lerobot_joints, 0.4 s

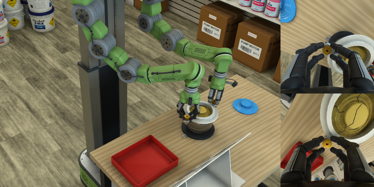R joints -29 22 20 68 123 143 107, 521 42 981, 0 0 -100, 71 71 -1, 15, tips 18 -15 147, 18 16 146, -18 16 147, -18 -15 146. L joints 5 -9 69 43 133 129 -117, 524 238 982, 0 0 -100, 42 -91 0, 15, tips 19 15 146, 18 -16 147, -18 -16 147, -18 16 147. Torso joints 832. Base. Camera 1319 -942 2049, -60 52 -60, 64 77 2
{"right_j1.pos": -28.6, "right_j2.pos": 21.8, "right_j3.pos": 20.2, "right_j4.pos": 68.5, "right_j5.pos": 123.5, "right_j6.pos": 143.3, "right_j7.pos": 107.2, "right_grip.pos": 12, "right_thumb_x.pos": 18.5, "right_thumb_y.pos": -15.4, "right_thumb_z.pos": 146.9, "right_index_x.pos": 18.4, "right_index_y.pos": 16.1, "right_index_z.pos": 146.5, "right_middle_x.pos": -18.4, "right_middle_y.pos": 15.8, "right_middle_z.pos": 146.5, "right_ring_x.pos": -18.4, "right_ring_y.pos": -15.5, "right_ring_z.pos": 146.5, "left_j1.pos": 5.1, "left_j2.pos": -8.9, "left_j3.pos": 69.2, "left_j4.pos": 42.8, "left_j5.pos": 133.2, "left_j6.pos": 129.4, "left_j7.pos": -116.9, "left_grip.pos": 12, "left_thumb_x.pos": 18.8, "left_thumb_y.pos": 15.2, "left_thumb_z.pos": 146.4, "left_index_x.pos": 18.4, "left_index_y.pos": -15.9, "left_index_z.pos": 146.5, "left_middle_x.pos": -18.4, "left_middle_y.pos": -15.9, "left_middle_z.pos": 146.5, "left_ring_x.pos": -18.4, "left_ring_y.pos": 15.7, "left_ring_z.pos": 146.8, "t1.pos": 832.4, "forward.pos": 0.0, "left.pos": 0.0, "turn_left.pos": 0.0}

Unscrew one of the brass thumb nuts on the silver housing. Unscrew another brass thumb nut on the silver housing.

{"right_j1.pos": -28.6, "right_j2.pos": 24.3, "right_j3.pos": 13.3, "right_j4.pos": 73.5, "right_j5.pos": 122.7, "right_j6.pos": 144.3, "right_j7.pos": 152.6, "right_grip.pos": 12, "right_thumb_x.pos": 18.5, "right_thumb_y.pos": -15.3, "right_thumb_z.pos": 146.9, "right_index_x.pos": 18.4, "right_index_y.pos": 16.5, "right_index_z.pos": 146.8, "right_middle_x.pos": -18.4, "right_middle_y.pos": 15.7, "right_middle_z.pos": 146.6, "right_ring_x.pos": -18.4, "right_ring_y.pos": -15.9, "right_ring_z.pos": 146.3, "left_j1.pos": 5.1, "left_j2.pos": -10.9, "left_j3.pos": 74.8, "left_j4.pos": 36.6, "left_j5.pos": 136.5, "left_j6.pos": 124.4, "left_j7.pos": -159.3, "left_grip.pos": 12, "left_thumb_x.pos": 18.7, "left_thumb_y.pos": 15.3, "left_thumb_z.pos": 146.4, "left_index_x.pos": 18.4, "left_index_y.pos": -16.4, "left_index_z.pos": 146.5, "left_middle_x.pos": -18.4, "left_middle_y.pos": -16.3, "left_middle_z.pos": 146.1, "left_ring_x.pos": -18.4, "left_ring_y.pos": 16.3, "left_ring_z.pos": 146.7, "t1.pos": 832.4, "forward.pos": -0.1, "left.pos": 0.2, "turn_left.pos": 0.0}
